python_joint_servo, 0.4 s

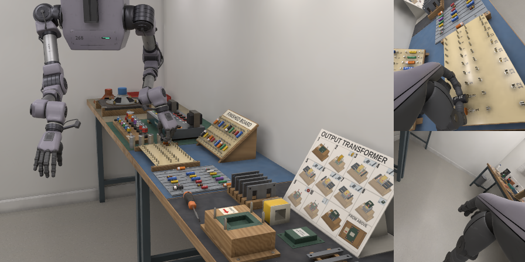R joints 26 -12 61 164 51 -172, 620 -36 900, 0 -1 -100, 100 0 0, 96, tips 15 -12 123, 26 105 124, 5 106 125, -16 106 122, -40 102 103. L joints -57 1 120 -22 -51 56, 78 320 856, -23 -13 -96, -69 -67 26, 4, tips 15 -31 108, 22 -56 110, 5 -45 62, -12 -43 56, -28 -41 51. Torso joints 606. Base. Camera 2285 535 1516, -96 -3 -27, -3 100 1
right.servo_j([0.461, -0.215, 1.068, 2.856, 0.897, -3.008])
right.gripper.move(0.096)
right.move_thumb(0.015, -0.012, 0.123)
right.move_index(0.026, 0.105, 0.124)
right.move_middle(0.005, 0.106, 0.125)
right.move_ring(-0.016, 0.106, 0.122)
right.move_little(-0.040, 0.102, 0.103)
left.servo_j([-0.998, 0.017, 2.097, -0.386, -0.891, 0.971])
left.gripper.move(0.004)
left.move_thumb(0.015, -0.031, 0.108)
left.move_index(0.022, -0.056, 0.110)
left.move_middle(0.005, -0.045, 0.062)
left.move_ring(-0.012, -0.043, 0.056)
left.move_little(-0.028, -0.041, 0.051)
torso.move(0.606)
base.move(0.000, 0.000, 0.000)

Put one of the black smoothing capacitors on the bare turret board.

right.servo_j([0.463, -0.219, 1.063, 2.855, 0.894, -3.005])
left.servo_j([-1.003, 0.030, 2.097, -0.387, -0.891, 0.983])
left.gripper.move(0.000)
left.move_thumb(0.016, -0.037, 0.105)
left.move_index(0.021, -0.049, 0.106)
base.move(0.011, -0.070, 0.002)
